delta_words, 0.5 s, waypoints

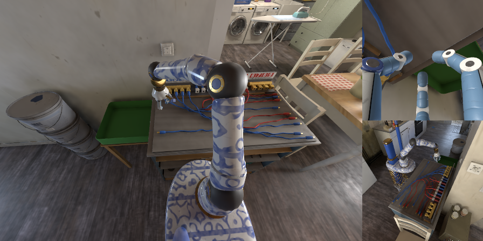R -117 532 532, -5 98 20, -93 2 -37, 35, tips 0 -26 147, 22 13 146, -22 13 147. Base. Head -4 53. Camera 652, 0 80 60, 100 0 0

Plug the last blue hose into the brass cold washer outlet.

R right 6 down 4 near 55 ccw 42 open 1t500500500i500500499m500500500
